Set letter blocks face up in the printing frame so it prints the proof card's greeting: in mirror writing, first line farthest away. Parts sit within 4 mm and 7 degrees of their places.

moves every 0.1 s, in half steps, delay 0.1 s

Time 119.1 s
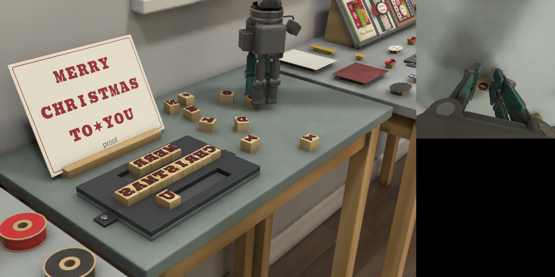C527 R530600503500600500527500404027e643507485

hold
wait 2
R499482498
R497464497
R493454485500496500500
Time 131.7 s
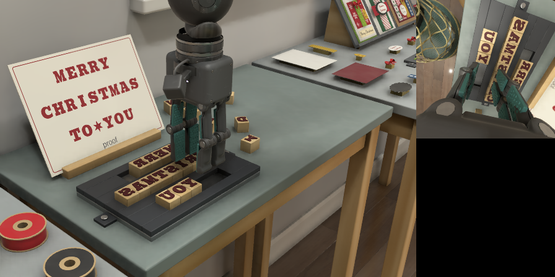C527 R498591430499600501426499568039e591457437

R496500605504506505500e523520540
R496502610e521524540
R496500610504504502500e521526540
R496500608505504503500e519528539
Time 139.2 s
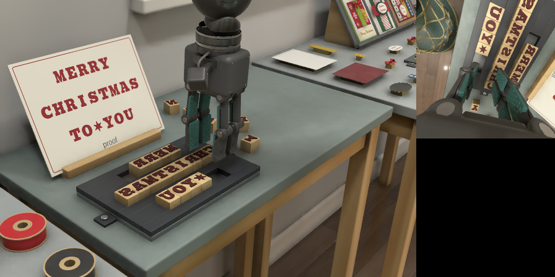C527 R504591439497600502418496558039e599458443

R513500612499480498500e544540565
R516500612502480499500e542542559
R514502611502480499500e538544554
R512500610502480499500e534544550
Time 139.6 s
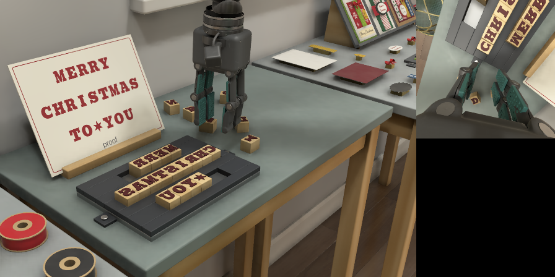C527 R507591464497600501410497544039e609468457

R513500612500480497500e531544547
R513500612500480497500e527544542
R513500612500480500500e523546540
R513500609500480500500e520546536
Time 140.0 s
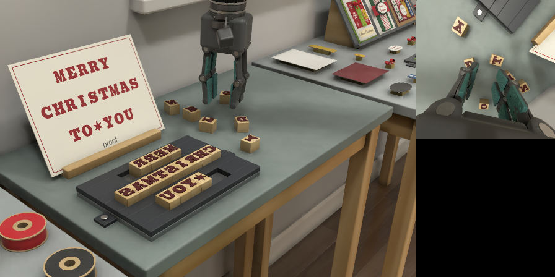C527 R510591486499600500405499532039e616478467

R512500602502482499500e513544531
R509500589502484499500e508538525
R506500566502488499500e501528517
R503500544502492499500
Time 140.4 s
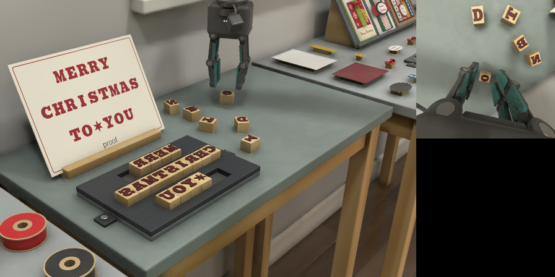C527 R513592509500600500402500518039e618487473

R502498522
hold
hold
hold
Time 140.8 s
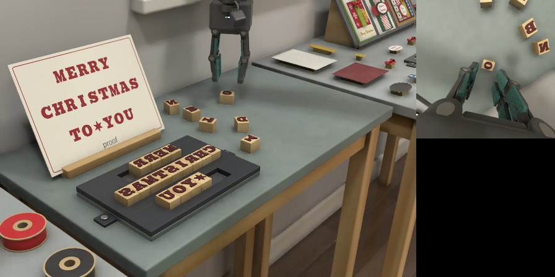C527 R514591511500600500401500517039e618488474

hold
hold
R497520500
R497538500
R499542498
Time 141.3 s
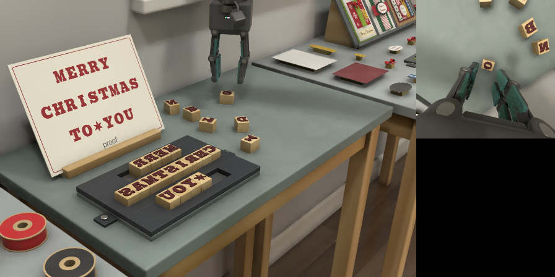C527 R513596511500600500401500517039e616489474

R499530498
R500516497e501514507
Re505510506
hold
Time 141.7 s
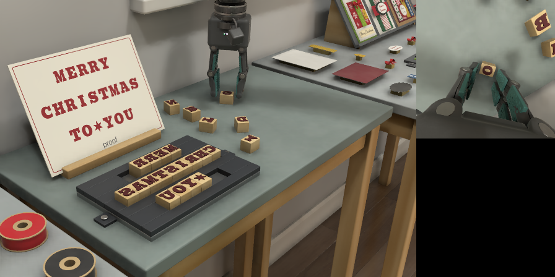C527 R513600511500600500401500517039e616492475

R500498500500500500461
hold
hold
hold
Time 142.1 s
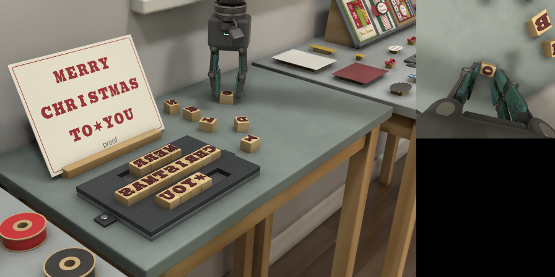C527 R513600511500600500401500517027e616492475

hold
hold
R500482500
R500464497
R499454483500502500500
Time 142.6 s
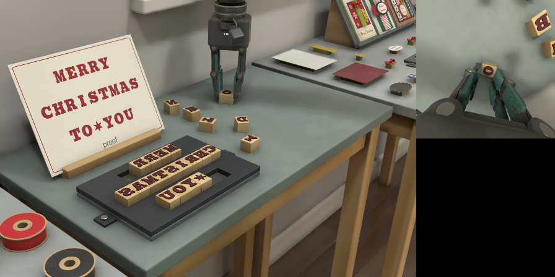C527 R513596511500600500401500517027e617490474

R496458464500506500500
R494468437500512500500e503460479
R493482414500516500500e499458474
R492492397500520500500e490454469
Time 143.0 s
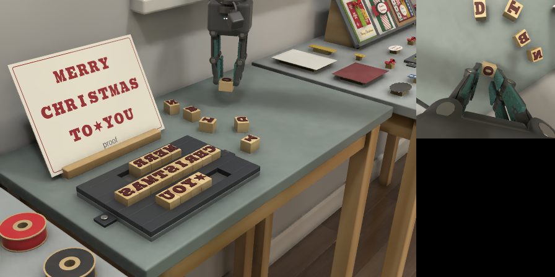C527 R512589498500600501403500525027e617481469

R490498386499522498500e482452463
R489498381497522500500e477452460
R491500383498522501500e474454457
R491498383500522500500e471454453
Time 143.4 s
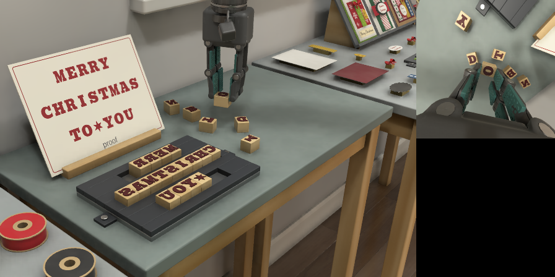C527 R510589473500600501409499541027e612470460

R491498383499522498500e466456450
R491498383497522500500e465456446
R491500383498522501500e462460443
R491500390500520500500e461464444
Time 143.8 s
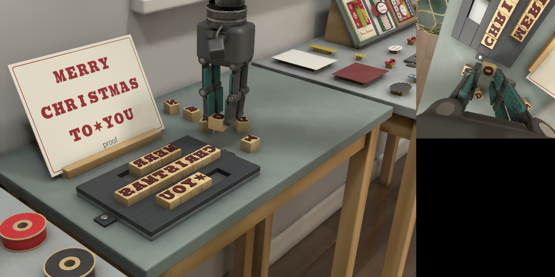C527 R508589447500600501417499556027e604460448

R492502400499518498500e464468447
R492504418497516500500e467476454
R494508437498512501500e475486467
R496506461500508500500
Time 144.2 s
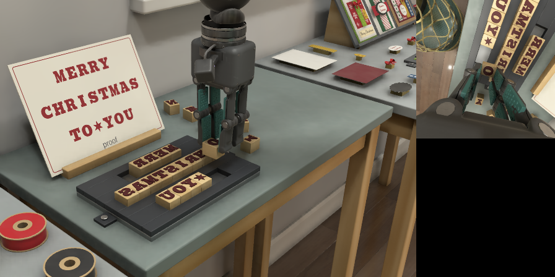C527 R506590429500600500424500565027e597454437

R499506480
R498504491498502501500
hold
hold
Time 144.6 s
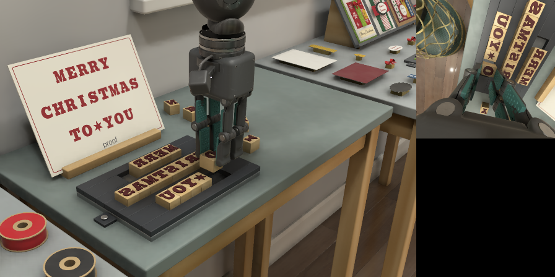C527 R506591426500600500426500567027e595454436

hold
hold
R502510499
R500520497
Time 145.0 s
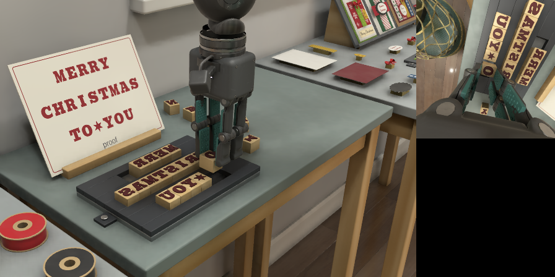C527 R506593426500600500426500567027e595454436

R499522498
R499520498
R499520498
R497518497500500500510e488510505
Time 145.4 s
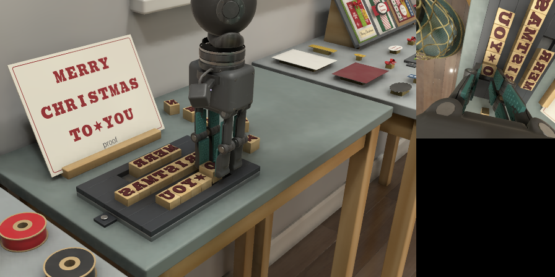C527 R506597425500600500426500567027e592455435

R497510497500500500507
R499502498
hold
hold
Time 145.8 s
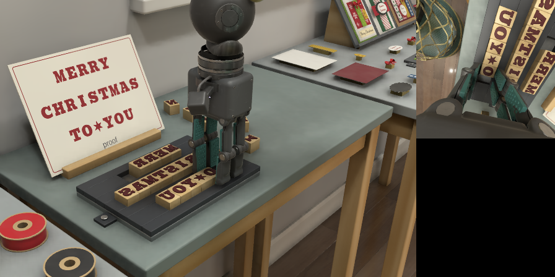C527 R505598425500600500426500567034e591456436

hold
R500480500
R500464503500498500505
R499468517500496500500
R495482535500492500500e520510527
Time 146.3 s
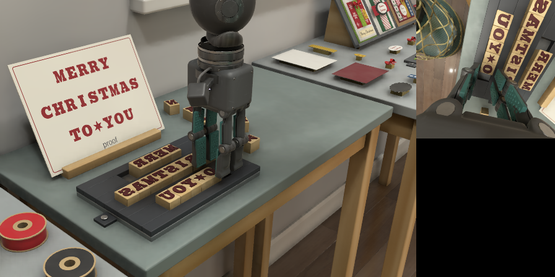C527 R505593426499600500425499566039e594454436

R493492563499484498500e524528548
R491496589500476500500e526538559
R489500608500472500500e528548565
R488500614500470500500e525552565
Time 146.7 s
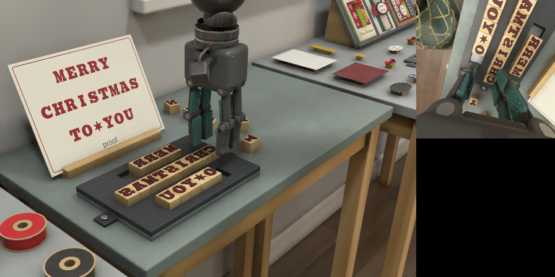C527 R504591442500600500416500555039e600462448

R487502610500472500500e523552559
R488500598501476502500e519544547
R492500572503482500500e511534532
R494500546503486500500e505522519
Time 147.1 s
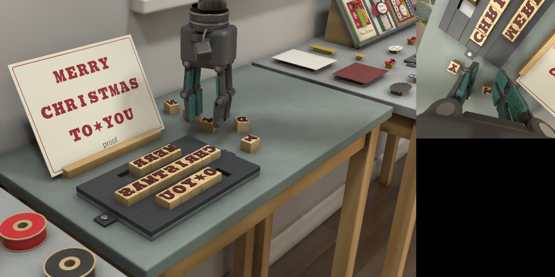C527 R501592465500600499407500538039e605473459

R495500522
hold
hold
R499498498500500500500
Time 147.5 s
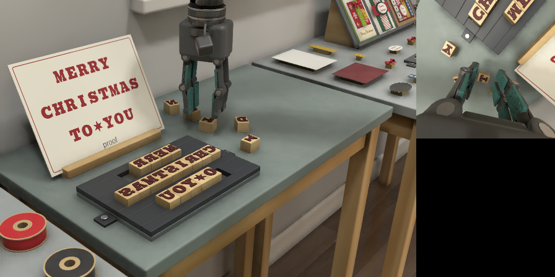C527 R501592469500600500406500533039e605474460

R500500500
hold
hold
hold
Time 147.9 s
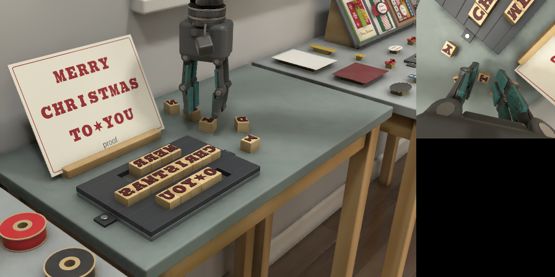C527 R501592469500600500406500533039e605474460

R499518498
R500538497500502500500
R499542498
R500530500
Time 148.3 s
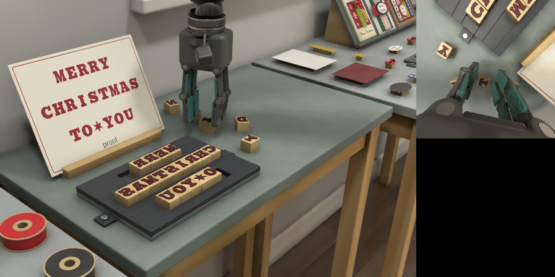C527 R501599469500600500406500534039e602476461

R502516499
hold
hold
R498498501500500500461
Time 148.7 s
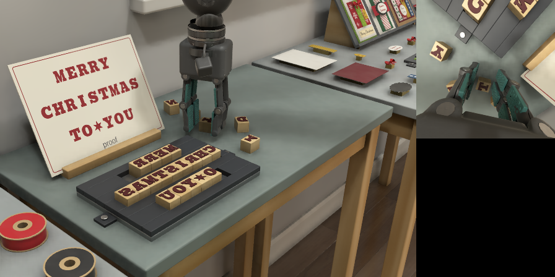C527 R501600469500600500406500534039e601477461

Re504504505
R500500500
hold
hold
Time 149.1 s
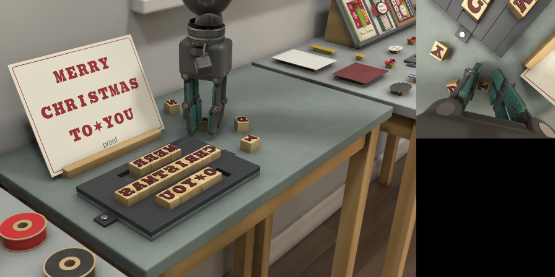C527 R501600469500600500406500534027e602477462

hold
R500482500
R500466497500498500500
R502456493500488500500e519484497
R503458487500474500500e523490502
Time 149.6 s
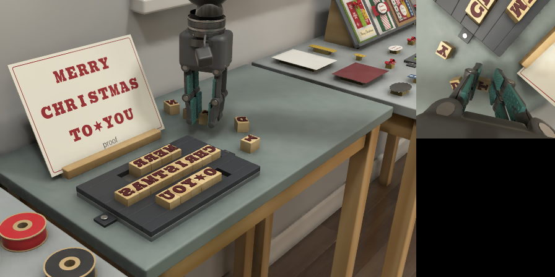C527 R501594468500600500405500530027e604475461

R505468481500456500500e523500509
R507482471500440500500e523510515
R508494462500428500500e520516520
R509498458499420498500e518520521
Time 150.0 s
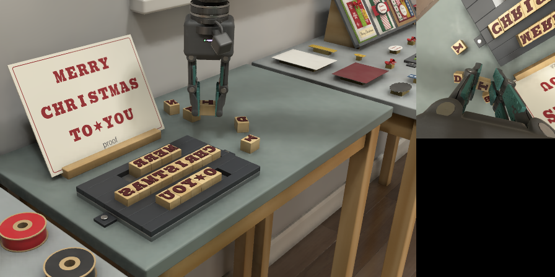C527 R502589462500600501401500487027e609476463

R509500458499418498500e516524523
R509500458500416500500e516526523
R509500458498416501500e515526521
R509500458497416500500e512526521
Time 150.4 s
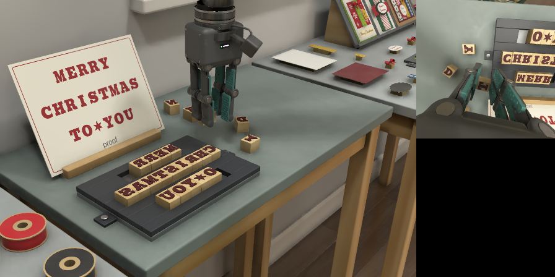C527 R505589452500600500433500425027e613481468

R508500460499416498500e508526519
R509502458500416500500e507526518
R509500458500416500500e508526516
R509500458498418501500e506526516
